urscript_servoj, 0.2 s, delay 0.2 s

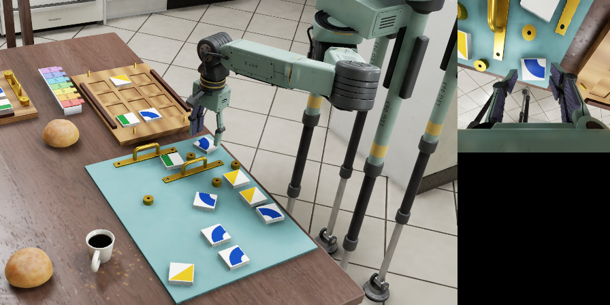R joints -58 108 87 135 75 80 -93, 555 -68 53, 0 0 -100, 28 -96 0, 60. Torso joints 573. Base. Camera 1369 1023 986, -51 -63 -59, -82 57 11
servoj([-1.0041, 1.8821, 1.5151, 2.3541, 1.3067, 1.3927, -1.6157])
rq_move(127)
set_torso([0.573])
set_base([0.000, 0.000, 0.0000])

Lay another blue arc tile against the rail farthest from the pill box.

servoj([-0.9914, 1.8638, 1.5719, 2.3628, 1.3602, 1.3647, -1.6301])
set_base([0.000, 0.000, -0.0001])
